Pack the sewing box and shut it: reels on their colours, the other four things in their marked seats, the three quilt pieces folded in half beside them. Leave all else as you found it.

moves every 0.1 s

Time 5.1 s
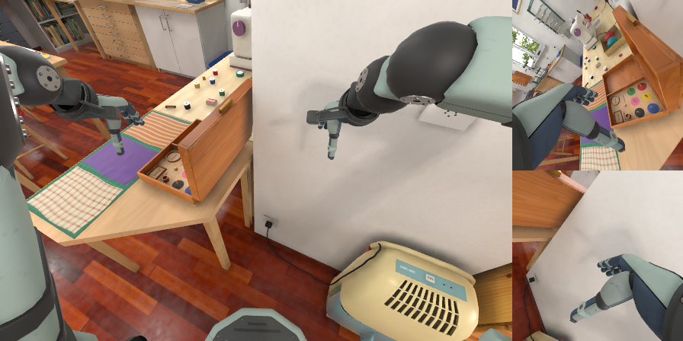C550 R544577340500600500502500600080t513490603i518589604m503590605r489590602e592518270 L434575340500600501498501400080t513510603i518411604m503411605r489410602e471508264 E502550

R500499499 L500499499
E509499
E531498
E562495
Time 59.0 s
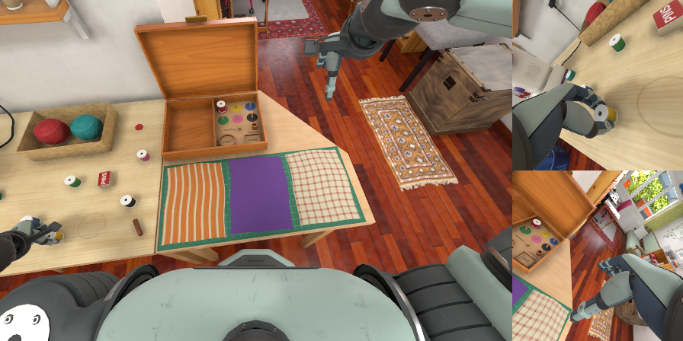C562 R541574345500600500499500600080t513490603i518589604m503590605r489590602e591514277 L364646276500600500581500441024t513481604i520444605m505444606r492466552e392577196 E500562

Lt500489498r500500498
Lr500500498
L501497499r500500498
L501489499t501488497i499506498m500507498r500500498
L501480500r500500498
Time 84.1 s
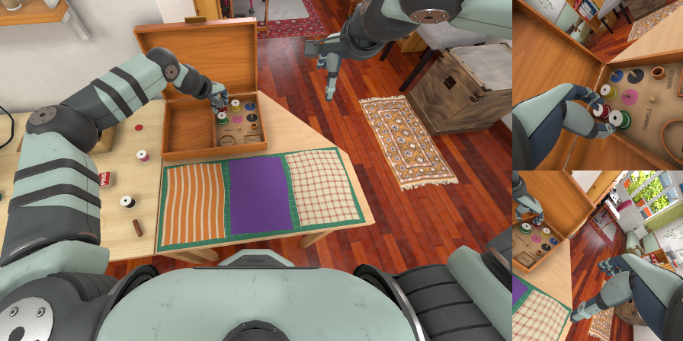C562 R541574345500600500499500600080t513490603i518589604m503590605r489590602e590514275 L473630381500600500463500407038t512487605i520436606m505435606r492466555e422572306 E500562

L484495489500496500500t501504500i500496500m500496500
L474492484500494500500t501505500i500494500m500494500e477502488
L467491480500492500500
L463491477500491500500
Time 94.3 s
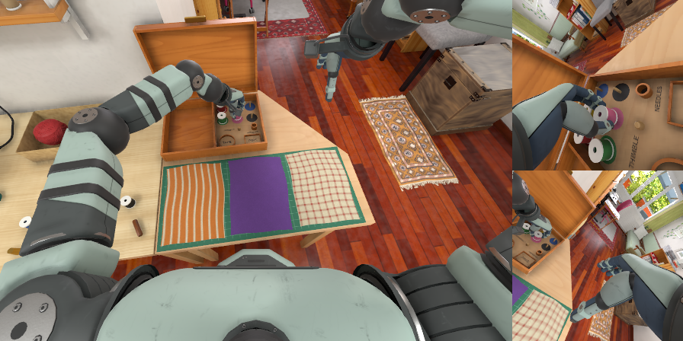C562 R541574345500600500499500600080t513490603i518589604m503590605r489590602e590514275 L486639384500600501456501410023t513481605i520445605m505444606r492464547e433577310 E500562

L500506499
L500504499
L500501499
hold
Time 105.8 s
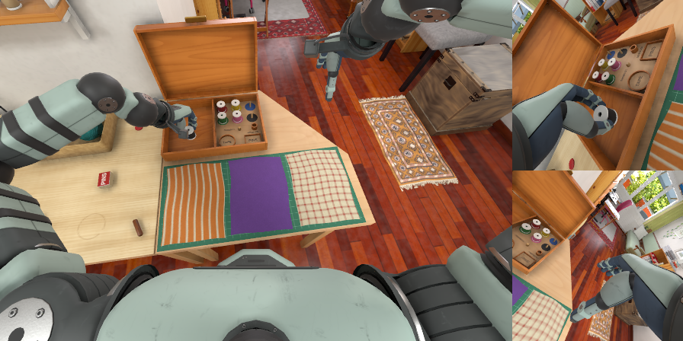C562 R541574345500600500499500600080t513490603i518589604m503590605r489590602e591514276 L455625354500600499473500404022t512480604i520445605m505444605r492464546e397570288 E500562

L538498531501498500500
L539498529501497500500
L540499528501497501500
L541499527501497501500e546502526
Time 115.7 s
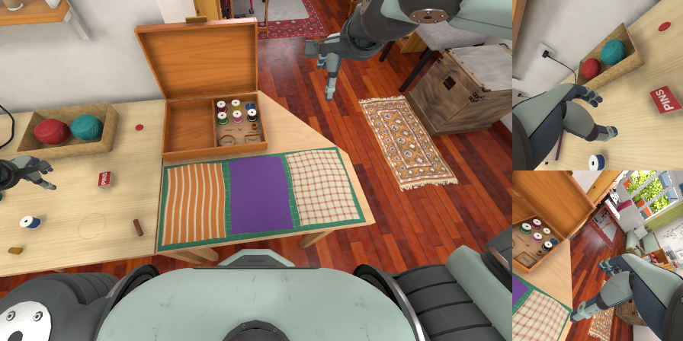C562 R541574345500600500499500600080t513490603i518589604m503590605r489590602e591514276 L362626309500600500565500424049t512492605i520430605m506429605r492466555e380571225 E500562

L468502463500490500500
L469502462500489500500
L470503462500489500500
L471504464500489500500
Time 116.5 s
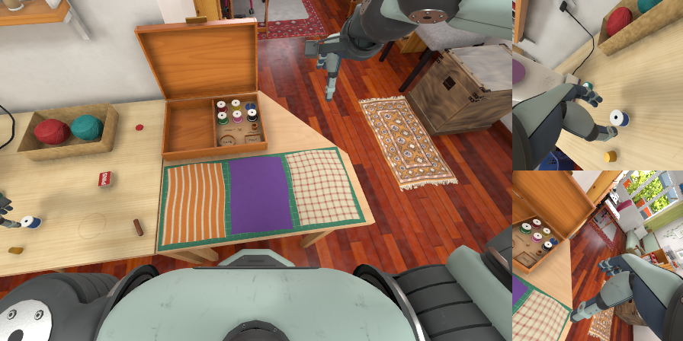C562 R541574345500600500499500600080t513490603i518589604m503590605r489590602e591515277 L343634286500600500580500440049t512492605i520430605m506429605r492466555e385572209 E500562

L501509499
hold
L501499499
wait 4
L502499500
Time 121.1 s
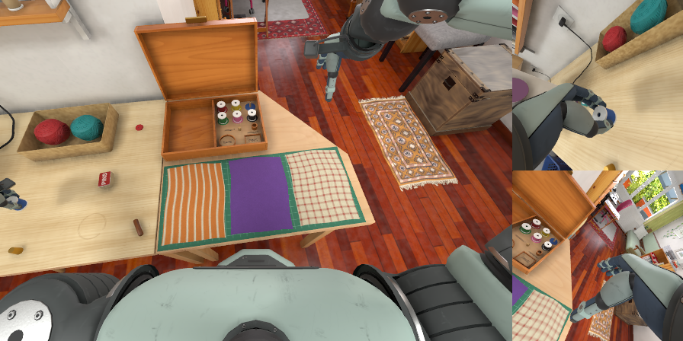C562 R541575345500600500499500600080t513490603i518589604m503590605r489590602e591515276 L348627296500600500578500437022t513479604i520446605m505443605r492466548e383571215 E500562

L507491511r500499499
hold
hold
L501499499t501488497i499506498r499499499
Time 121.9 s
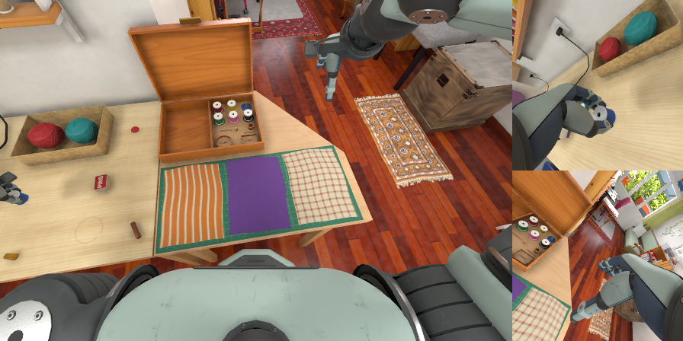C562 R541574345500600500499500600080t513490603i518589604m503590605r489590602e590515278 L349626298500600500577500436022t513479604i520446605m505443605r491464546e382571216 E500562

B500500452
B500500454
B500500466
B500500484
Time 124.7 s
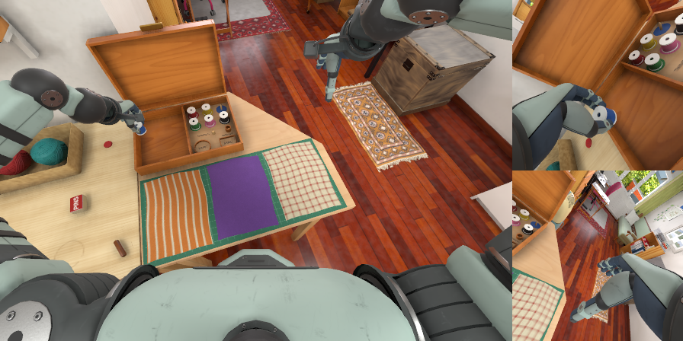C562 R541574345500600500499500600080t513490603i518589604m503590605r489590602e591514276 L417622356500600500518500402022t513479604i520446605m505443605r491464546e387569273 E500562

L538499530500510500500
L538499530500510500500
L539499530501511500500
L539500529501510500500
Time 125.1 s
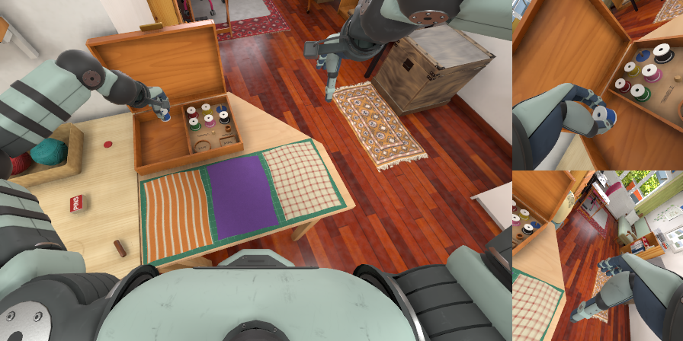C562 R541574345500600500499500600080t513490603i518589604m503590605r489590602e591514276 L433622369500600500502500400022t513479604i520446605m505443605r491464546e396568287 E500562

L539500528501508500500
L539501528500506500500e534502529
L539502528500505500500e538502530
L540503527501505500500e539502527
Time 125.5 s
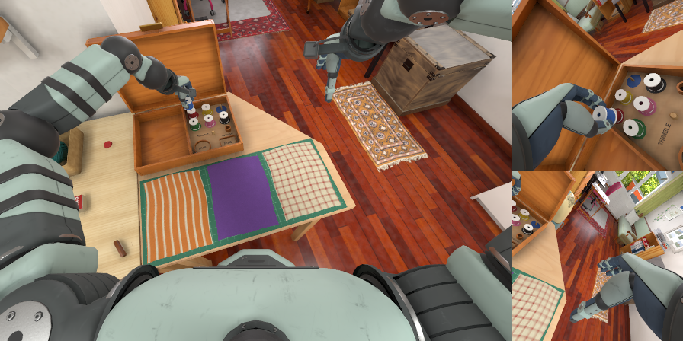C562 R541574345500600500499500600080t513490603i518589604m503590605r489590602e591514276 L450623382500600500493500400022t513479604i520446605m505443605r491464546e410568300 E500562

L540503526501505500500e541502523
L540503526501505500500e546501523
L539505525501505500500e549502520
L532509521501504500500t501486497i498507498m500507498e544505515
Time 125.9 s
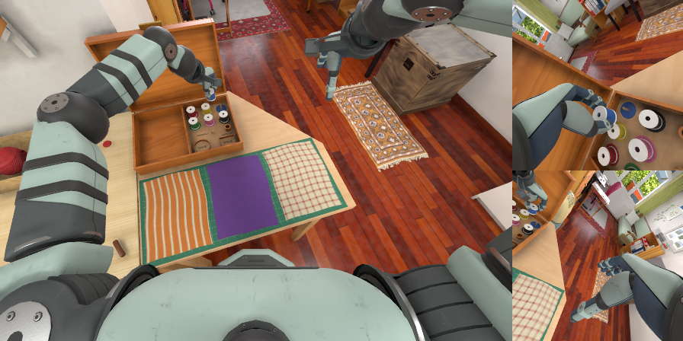C562 R541574344500600500499500600080t513490603i518589604m503590605r489590602e590514275 L467625393500600500485500401022t513479604i520446605m505443605r491464546e429568309 E500562

L523515514500503500500t501485496e536510510
L511518506e522511505
L503517501501501500500
L499509499
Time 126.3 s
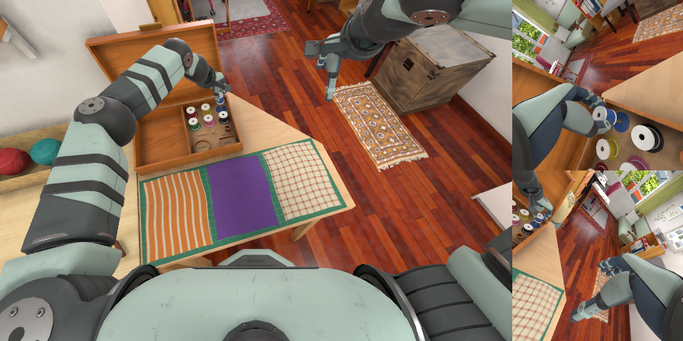C562 R541574344500600500499500600080t513490603i518589604m503590605r489590602e590514275 L471633397500600500483500401021t513479604i519446605m505443605r491464546e438572311 E500562

hold
hold
hold
hold
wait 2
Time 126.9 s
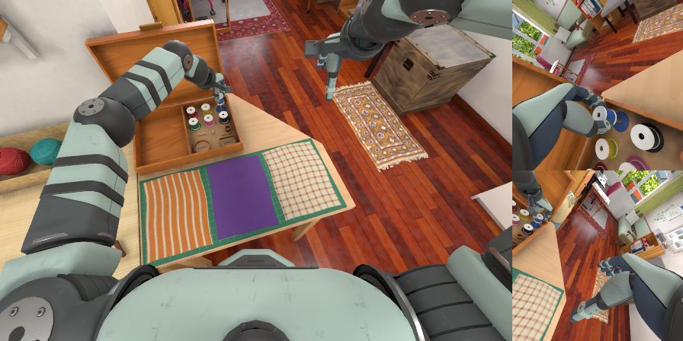C562 R541574345500600500499500600080t513490603i518589604m503590605r489590602e590514275 L471633397500600500483500401021t513479604i519446605m505443605r491464546e438573311 E500562

L499499497
hold
hold
hold
L500502498
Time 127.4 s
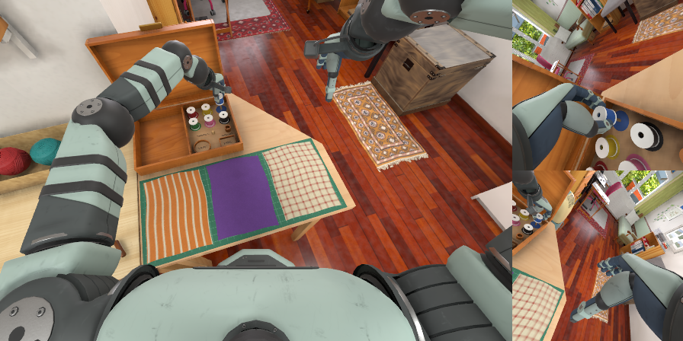C562 R541574345500600500499500600080t513490603i518589604m503590605r489590602e590514275 L471633396500600500483500401021t513479604i519446605m505443605r491464546e437573311 E500562

L500505497
L499508497
L499509498
L499510499
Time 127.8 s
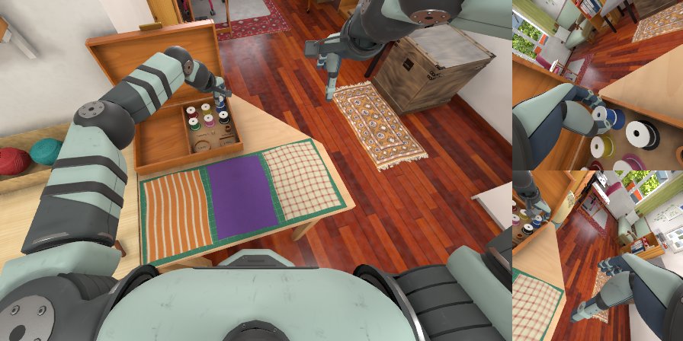C562 R541574345500600500499500600080t513490603i518589604m503590605r489590602e590514275 L471637396500600500483500401021t513479604i519446605m505443605r491464546e437574311 E500562

L500509499
L500507498
L500504498
L500502498
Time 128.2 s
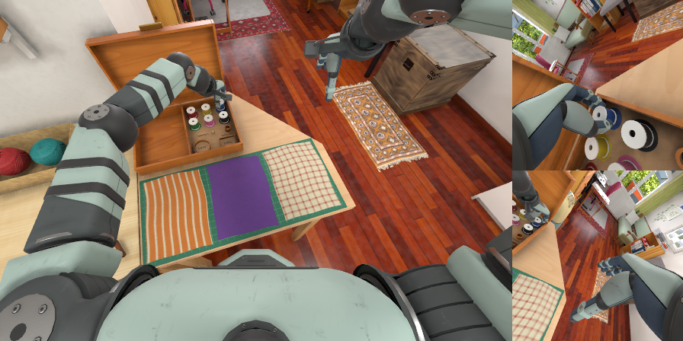C562 R541574344500600500499500600080t513490603i518589604m503590605r489590602e590514275 L471640396500600500483501401021t512479604i519446605m505443605r491464546e437576311 E500562

Lt500486497
hold
hold
Lt500493498i500504499m500504499
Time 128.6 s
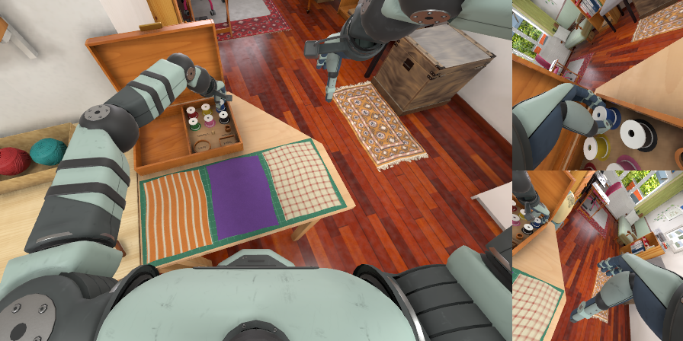C562 R541574344500600500499500600080t513490603i518589604m503590605r489590602e590514275 L471640396500600500483500401021t512479605i519446605m505443605r491464546e437576311 E500562

Lt501500500i500499500m500501500
Lt501501500m500499500
hold
Lt500501500i500499500m500499500
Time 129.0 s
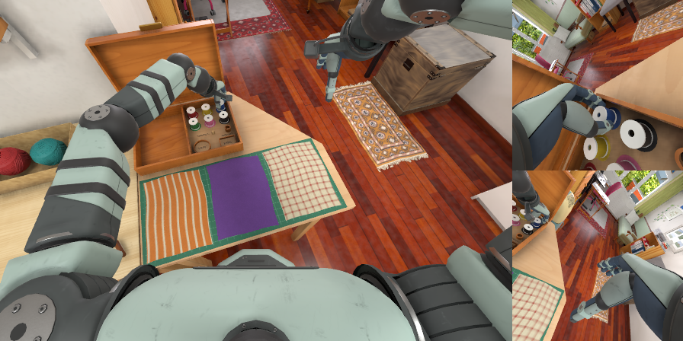C562 R541574344500600500499500600080t513490603i518589604m503590605r489590602e590514275 L471640396500600500483500401025t512480605i519444606m505442606r491464546e437576311 E500562

Lm500499500
Lt500505500i500495500m500495500
Li500493500m500494500r500501504
Lt500503500m500497500r500501505
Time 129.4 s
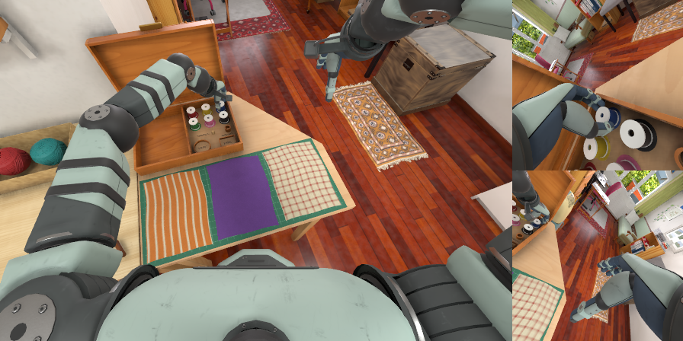C562 R541574345500600500499500600080t513490603i518589604m503590605r489590602e590514275 L471640396500600500483500401032t512484605i520440606m505438605r491464547e437576311 E500562

Lr500500505
Lm500499500r501501505
hold
Lr500501503
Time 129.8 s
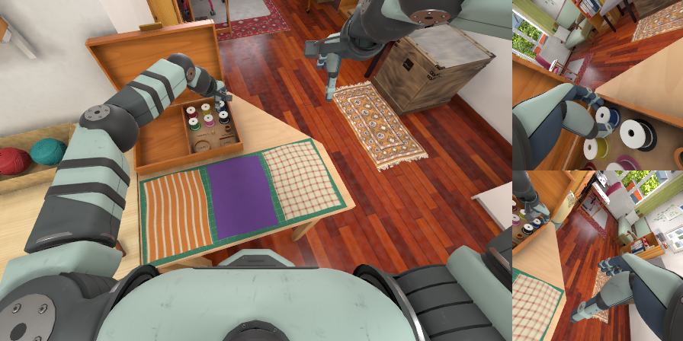C562 R541574345500600500499500600080t513490603i518589604m503590605r489590602e590514275 L471640396500600500483500401035t512485605i520437606m505438605r492466554e437576311 E500562

Lm501498500
hold
hold
L499495498
L499491497
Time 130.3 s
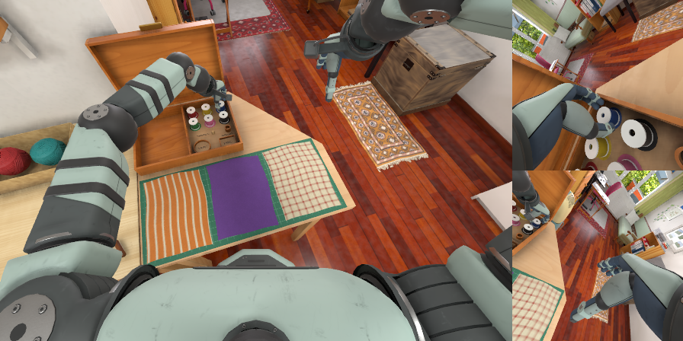C562 R541574345500600500499500600080t513490603i518589604m503590605r489590602e590514275 L471639396500600501483501401036t512485605i520437606m506436605r491466555e437576311 E500562

L500486498
L500482498m499501500
L500481498
L499483498
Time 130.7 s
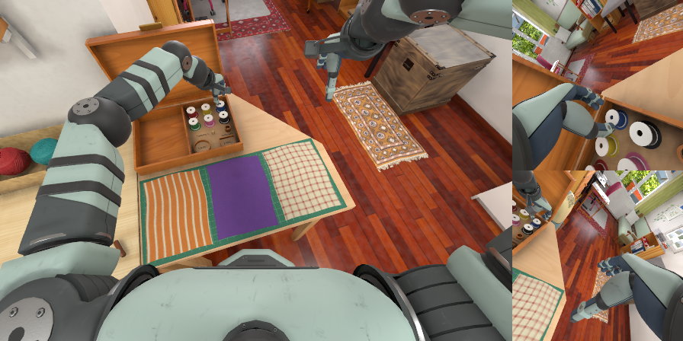C562 R541574345500600500499500600080t513490603i518589604m503590605r489590602e590514275 L471632396500600501483501401036t512485605i520437606m505437605r491466555e436572311 E500562

L500487499
L500491499
L500495499
hold
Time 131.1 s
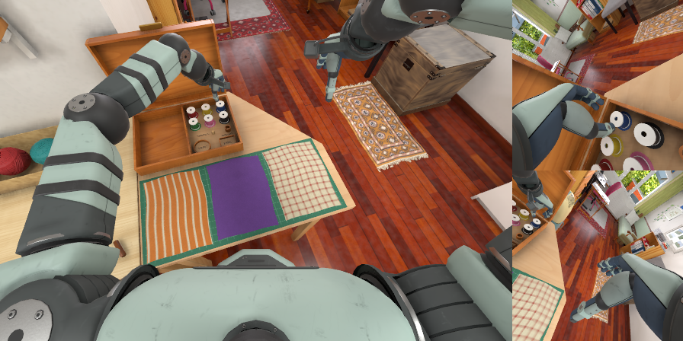C562 R541574345500600500499500600080t513490603i518589604m503590605r489590602e590514275 L471629396500600500483500401035t512485605i520437606m505437605r491466555e436570311 E500562

hold
hold
L492498493500498500500t501503500i500497500m500497500
L482496486500497500500t501506500i500493500m500493500
L472493480500495500500t500509500i500490500m500490500e466501490
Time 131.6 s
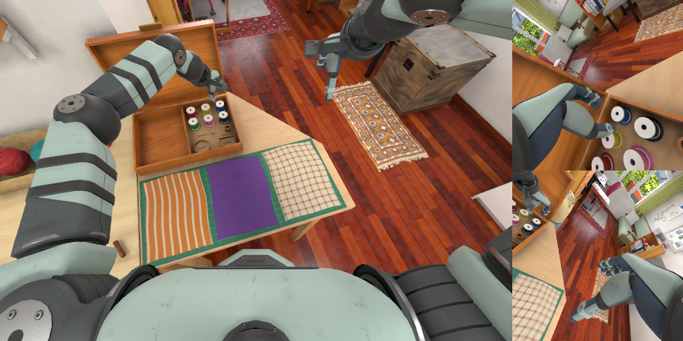C562 R541574344500600500499500600080t513490603i518589604m503590605r489590602e590514275 L468629394500600500485500401038t513486605i520435606m505435605r491466555e431569309 E500562

L465491475499494500500t500511500i500489500m500489500e462501487
L460491472499494500500t500511500i500490500m500490500
L458491471500493500500
L458492470500493500500
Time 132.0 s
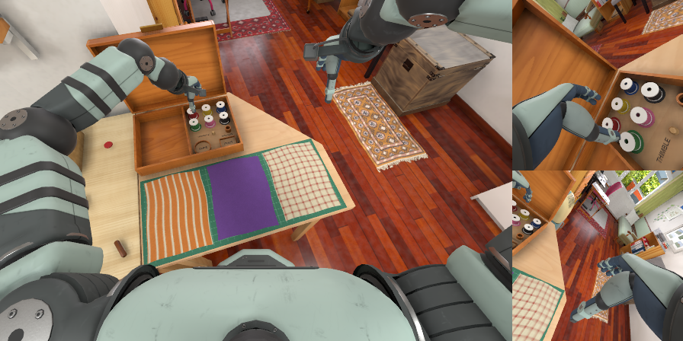C562 R541575344500600500499500600080t513490603i518589604m503590605r489590602e591515276 L451625382500600500495500400066t513500605i520421606m505421605r491466555e413570301 E500562

L459493470499494500500
L459494470499493500500
L459495469499492500500e471501473
L459497468499490500500e473504473
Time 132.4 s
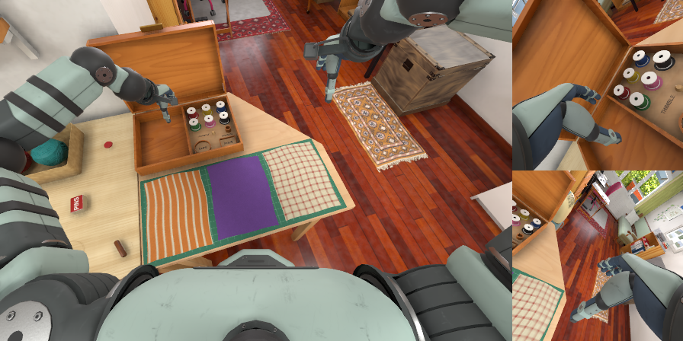C562 R541574345500600500499500600080t513490603i518589604m503590605r489590602e591514276 L433623369500600500506500400068t513501605i520421606m505421605r491466555e398568289 E500562

L459498468500488500500
L460499468500488500500
L460501468499489500500
L461500469500489500500
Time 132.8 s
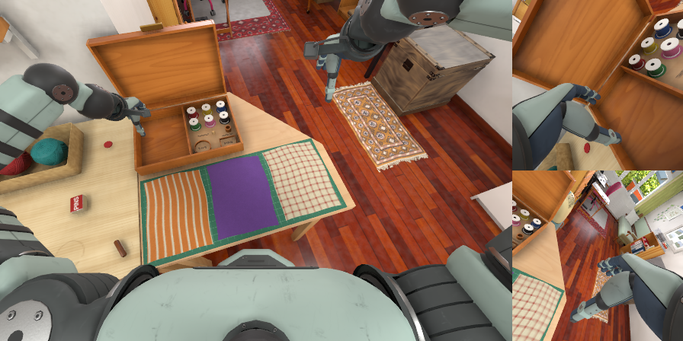C562 R541575345500600500499500600080t513490603i518589604m503590605r489590602e591514276 L415623356500600500523500403068t513501605i520421606m505421605r491466555e388569275 E500562

L461501468500489500500
L460501468500489501500
L460500468499490501500
L460500468499490500500
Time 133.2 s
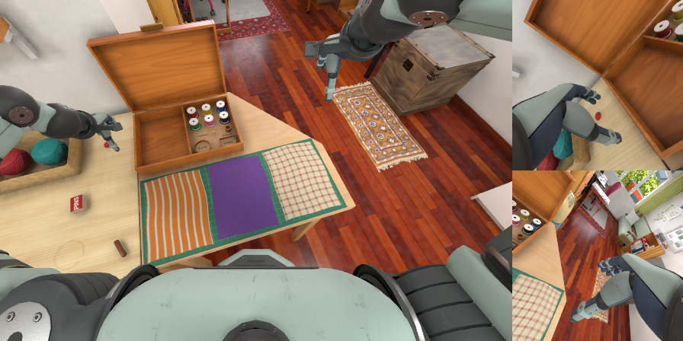C562 R541575345500600500499500600080t513490603i518589604m503590605r489590602e591514276 L400623344500600500537500407068t513501605i520421606m505421605r491466555e381569259 E500562

L460500469500489500500
L460500469500489500500
L460500469500489500500
L460500469500489500500
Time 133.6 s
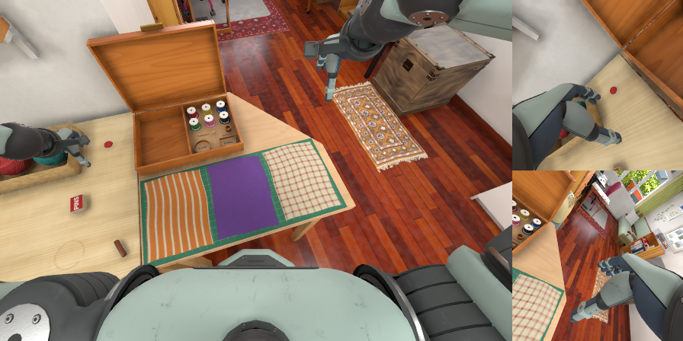C562 R541575345500600500499500600080t513490603i518589604m503590605r489590602e591514276 L380624328500600500553499415068t513501605i520421606m505421605r491466555e379570244 E500562

L459501469500489501500
L459501470500489501500
L458501471500488500500
L458501471500489500500e502498479
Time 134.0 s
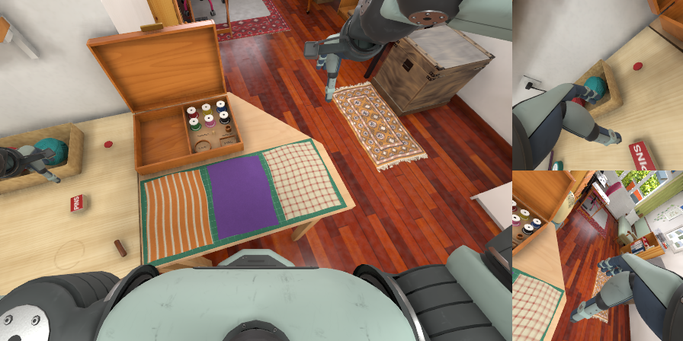C562 R541575345500600500499500600080t513490603i518589604m503590605r489590602e591515276 L362625316501600500567499426068t513501605i520421606m505421605r491466555e379571232 E500562

L458501471500490501500
L458501471500490501500
L458501472500490500500
L457501473500490500500
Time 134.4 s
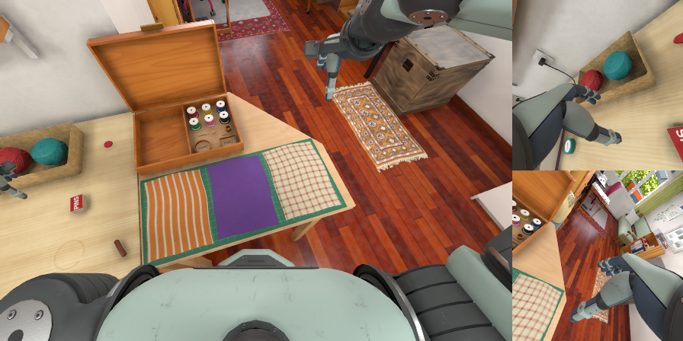C562 R541574345500600500499500600080t513490603i518589604m503590605r489590602e591515276 L343626303501600500577499436068t513501605i520421606m505421605r491466555e380571224 E500562

L457502473500490501500
L457502473500490501500
L457502473500489500500
L456501474500489500500
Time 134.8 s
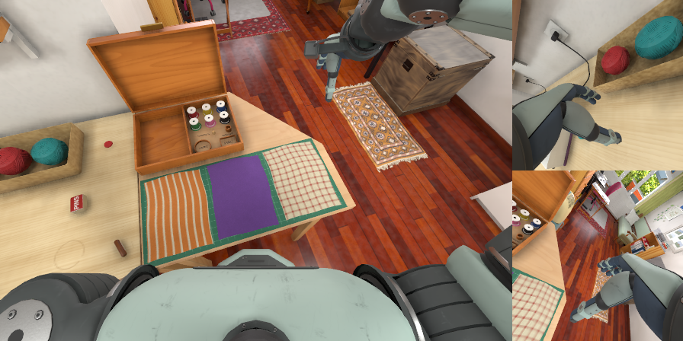C562 R541574345500600500499500600080t513490603i518589604m503590605r489590602e591515276 L324627292501600500586499449068t513501605i520421606m505421605r491466555e380571222 E500562

L456502474500490501500
L457502474500490501500
L458502474500489501500
L461501476500489501500
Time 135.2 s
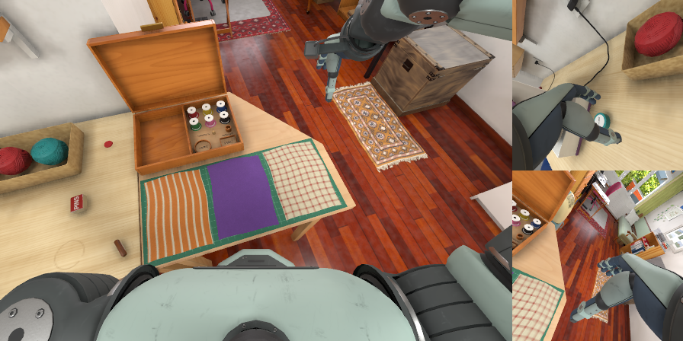C562 R541574345500600500499500600080t513490603i518589604m503590605r489590602e591515276 L306629280501600500593499463068t513501605i520421606m505421605r491466555e379571228 E500562

L464501479500490501500
L471506482500492501500
L479514486500495501500
L485517490
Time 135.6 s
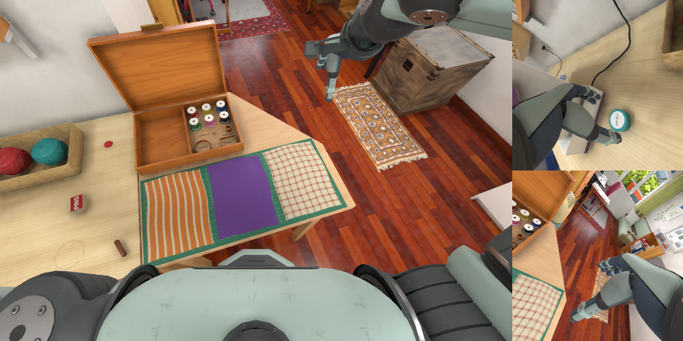C562 R541575345500600500499500600080t513490603i518589604m503590605r489590602e591515276 L293632273501600500597499474068t513501605i520421606m505421605r491466555e379571243 E500562

L493516494
L499514497
L501509497500499500500
hold
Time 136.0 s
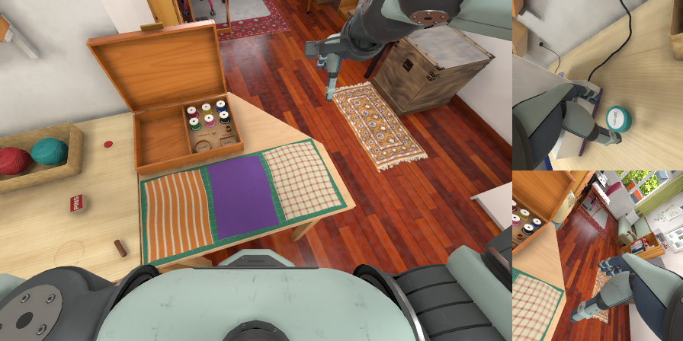C562 R541574345500600500499500600080t513490603i518589604m503590605r489590602e591515276 L291639272501600500597499475068t513501605i520421606m505421605r491466555e379575249 E500562

hold
hold
hold
hold
hold
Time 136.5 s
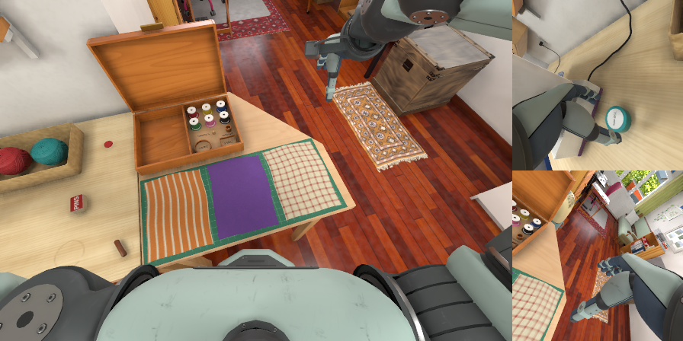C562 R541574345500600500499500600080t513490603i518589604m503590605r489590602e591515276 L290639272501600500597499475068t513501605i520421606m505421605r491466555e379575249 E500562

L502500499
L503508499
L503516499500500501500
L503520498
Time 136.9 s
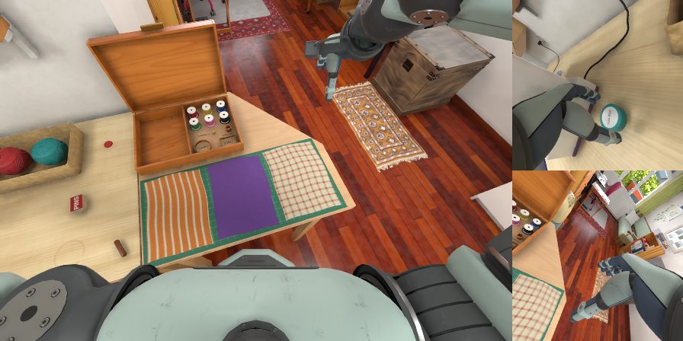C562 R541574345500600500499500600080t513490603i518589604m503590605r489590602e591515276 L291644272500600500597500475068t513501605i520421606m505421605r491466555e379576247 E500562

L504520498
L504512499
L502503500
hold
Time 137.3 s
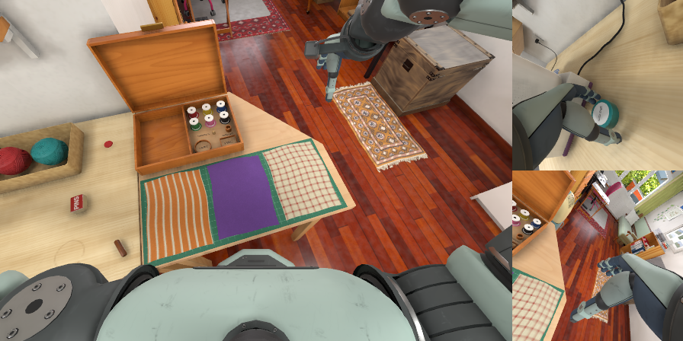C562 R541574345500600500499500600080t513490603i518589604m503590605r489590602e591515276 L291648272500600500597500475068t513501605i520421606m505421605r491466555e379577246 E500562

hold
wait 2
L502498499
L503498499
hold
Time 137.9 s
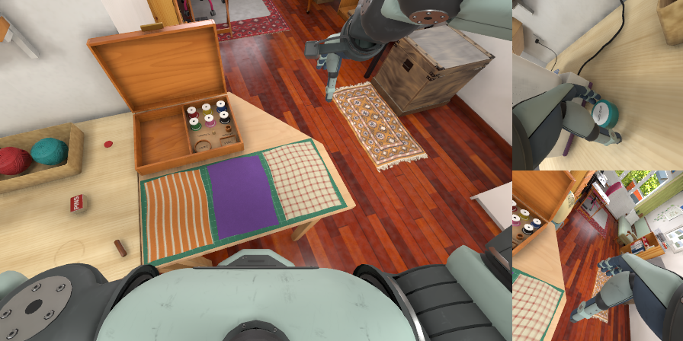C562 R541575345500600500499500600080t513490603i518589604m503590605r489590602e591515276 L292648272500600500597500475068t513501605i520421606m505421605r491466555e379576245 E500562

L502498500
hold
hold
Lt500498500i500502500m500504500
Lt500497500i500503500m500505500
